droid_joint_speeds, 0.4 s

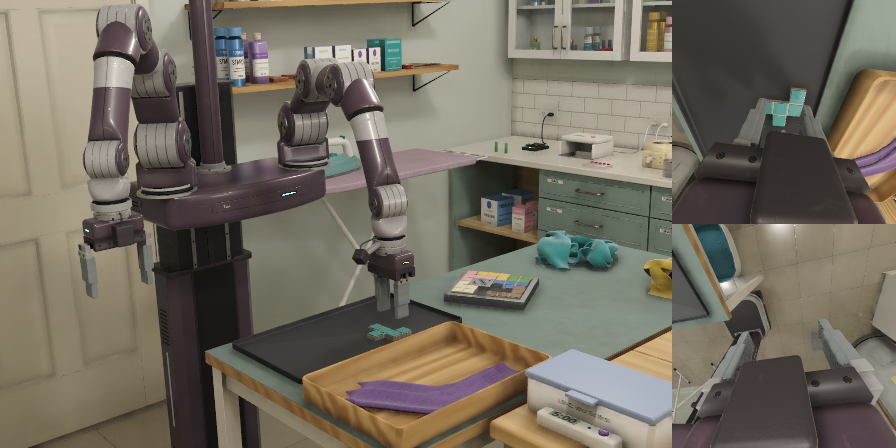R joints 43 19 25 104 0 32 -43, 322 -435 196, 0 0 -100, 0 -100 0, 94. L joints -16 47 30 74 -1 28 102, 490 71 58, 2 1 -100, 100 -8 2, 48. Torso joints 829. Base. Camera 1657 -1014 656, -75 61 -25, 64 77 -4

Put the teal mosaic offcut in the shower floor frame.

[0.00, 0.00, 0.00, 0.00, 0.00, 0.00, 0.00, 0.00, -0.09, 0.09, -0.01, -0.07, 0.02, 0.00, 0.22, 0.49, 0.000, 0.000, 0.000, 0.000]
